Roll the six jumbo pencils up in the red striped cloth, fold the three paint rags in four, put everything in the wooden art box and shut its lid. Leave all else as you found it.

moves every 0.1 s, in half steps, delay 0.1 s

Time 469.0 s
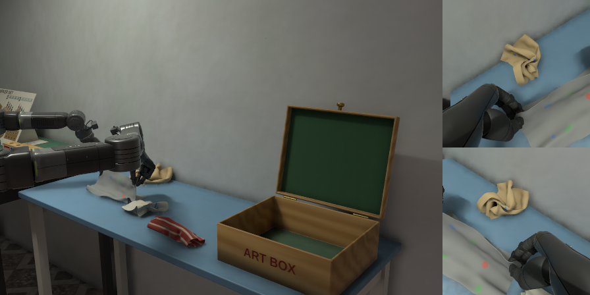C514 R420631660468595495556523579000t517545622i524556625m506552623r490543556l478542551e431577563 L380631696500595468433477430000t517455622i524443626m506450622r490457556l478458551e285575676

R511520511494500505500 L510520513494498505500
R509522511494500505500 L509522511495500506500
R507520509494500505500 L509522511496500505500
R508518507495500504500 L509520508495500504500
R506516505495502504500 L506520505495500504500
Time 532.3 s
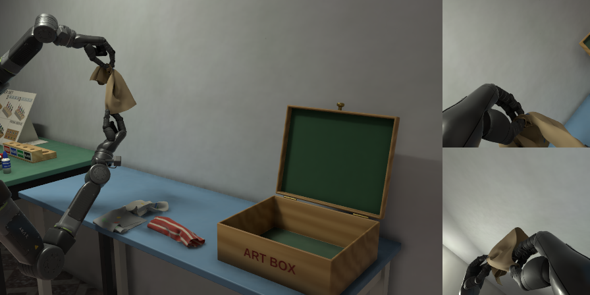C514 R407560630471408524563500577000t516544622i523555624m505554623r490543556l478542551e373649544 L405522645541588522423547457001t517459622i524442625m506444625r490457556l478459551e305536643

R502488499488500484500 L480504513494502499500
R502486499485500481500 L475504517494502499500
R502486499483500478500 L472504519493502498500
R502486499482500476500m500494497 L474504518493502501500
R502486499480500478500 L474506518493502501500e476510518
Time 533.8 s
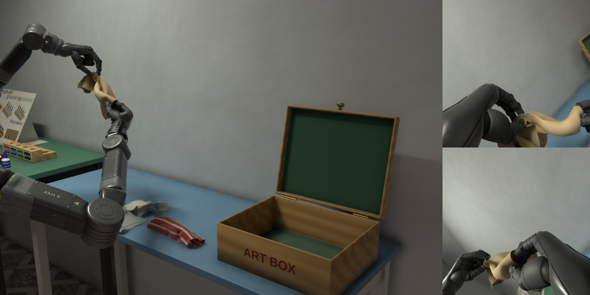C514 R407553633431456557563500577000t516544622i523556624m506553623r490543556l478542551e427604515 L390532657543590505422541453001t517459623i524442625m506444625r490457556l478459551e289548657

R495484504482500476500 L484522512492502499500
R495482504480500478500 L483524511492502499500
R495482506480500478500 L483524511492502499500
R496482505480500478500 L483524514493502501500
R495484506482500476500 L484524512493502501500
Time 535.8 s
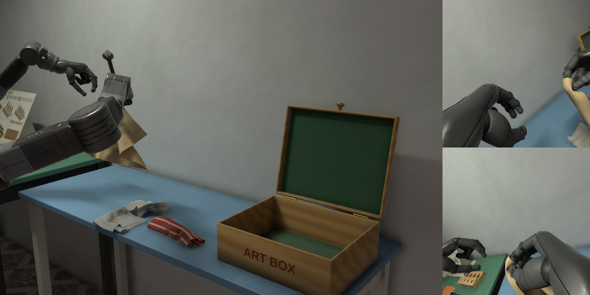C514 R406546637429539558564500577000t516545622i523556625m506553623r490543556l478542551e426546513 L381545664544589492421535450024t515473624i524434625m506434625r490460566l478460558e279560663

R496490501482500476500 L477492516t500502500i500498500m500498500l501501502e484494502
R494490502482500476500 L472492519t500506500i500494500m500494500
R496488501482502476500 L467490523t500502500i500498500m500498500
R494492499480502478500 L466496524t500507500i500493500m500493500
R496490501482500481500 L470496523
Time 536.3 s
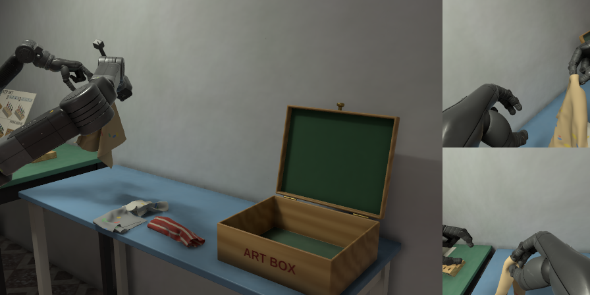C514 R405545637439562551564500577000t516545622i523556625m506553623r490543556l478542551e421536517 L374544669544589492421535450037t515479624i524427625m506427625r490460566l479461560e273560664

L481498515
R497496500496500495500
hold
hold
hold
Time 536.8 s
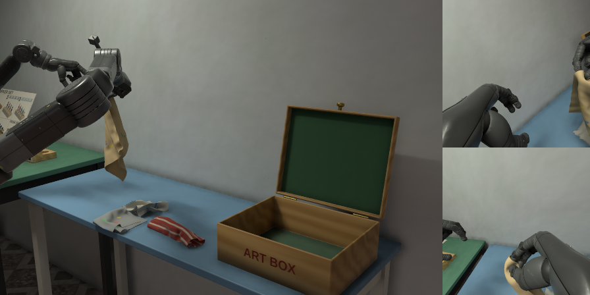C514 R405545637443567547564500577000t516545622i523556625m506553623r490543556l478542551e420533518 L372544672544589491421535450045t515483624i524423625m506423625r490460566l479461560e272561664

hold
hold
hold
hold
hold
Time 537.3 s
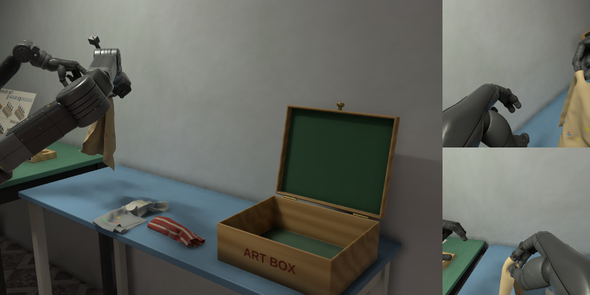C514 R405545637443567547564500577000t516545622i523556625m506553623r490543556l478542551e420533518 L372544671544589492421534450045t515483624i524423625m506423625r490460566l479461560e272561664

hold
hold
hold
hold
hold
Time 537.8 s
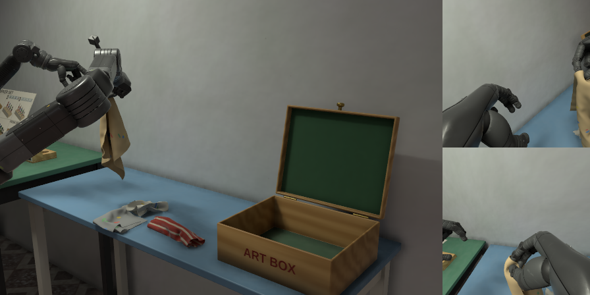C514 R405545637443567547564500577000t516545622i523556625m506553623r490543556l478542551e420533518 L372544671544589492421535450045t515483624i524423625m506423625r490460566l479461560e272561664

hold
hold
hold
hold
hold
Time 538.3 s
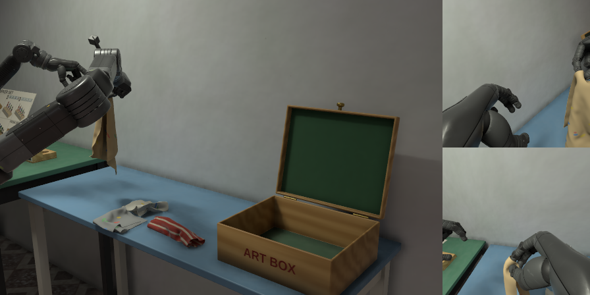C514 R405545637443567547564500577000t516545622i523556625m506553623r490543556l478542551e420533518 L372544671544589492421535450045t515483624i524423625m506423625r490460566l479461560e272561664

hold
hold
hold
hold
hold
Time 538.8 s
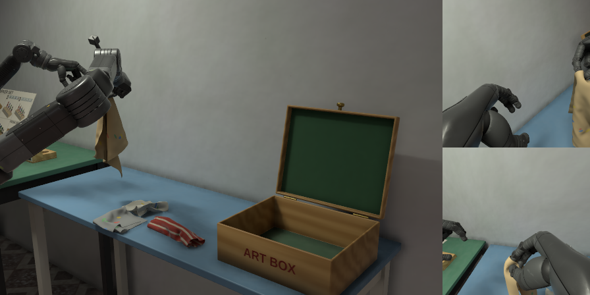C514 R405545637443567547564500577000t516545622i523556625m506553623r490543556l478542551e420533518 L372544671544589492421534450045t515483624i524423625m506423625r490460566l479461560e272561664

hold
hold
hold
hold
hold
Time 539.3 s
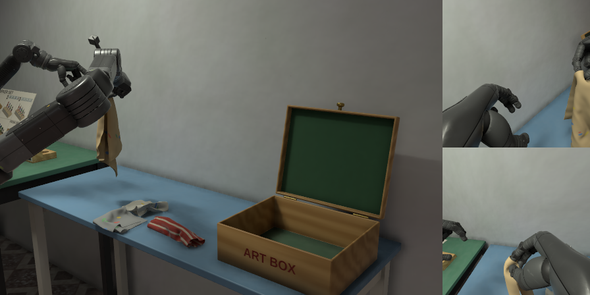C514 R405545637443567547564500577000t516545622i523556625m506553623r490543556l478542551e420533518 L372544671544589492421535450045t515483624i524423625m506423625r490460566l479461560e272561664

hold
hold
hold
hold
hold
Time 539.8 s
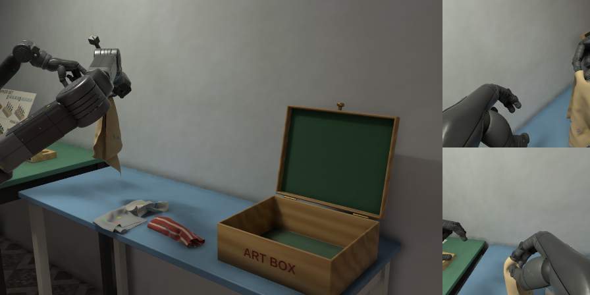C514 R405545637443567547564500577000t516545622i523556625m506553623r490543556l478542551e420533518 L372544671544589492421535450045t515483624i524423625m506423625r490460566l479461560e272561664

hold
hold
hold
hold
hold
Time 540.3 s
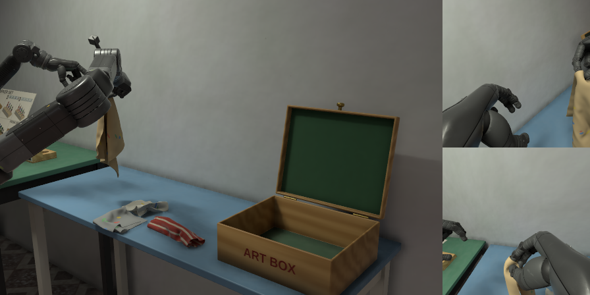C514 R405545637443567547564500577000t516545622i523556625m506553623r490543556l478542551e420533518 L372544671544589492421535450045t515483624i524423625m506423625r490460566l479461560e272561664

hold
hold
hold
hold
hold
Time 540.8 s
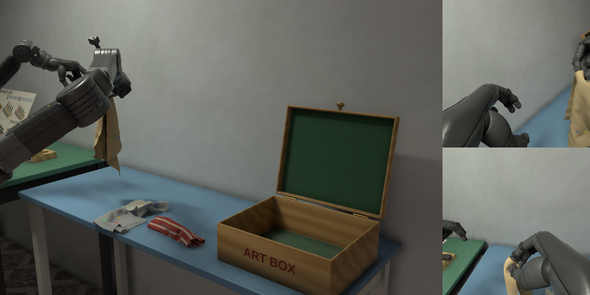C514 R405545637443567547564500577000t516545622i523556625m506553623r490543556l478542551e420533518 L372544671544589492421535450045t515483624i524423625m506423625r490460566l479461560e272561664

hold
hold
hold
hold
hold
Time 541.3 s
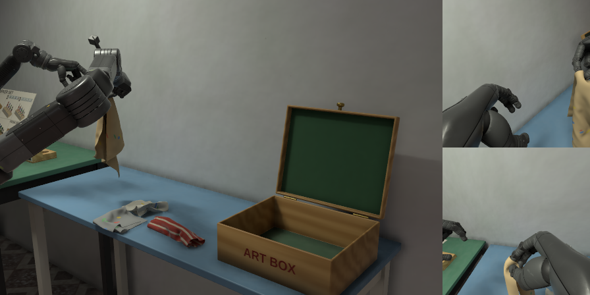C514 R405545637443567547564500577000t516545622i523556625m506553623r490543556l478542551e420533518 L372544671544589492421535450045t515483624i524423625m506423625r490460566l479461560e272561664

hold
hold
hold
hold
hold
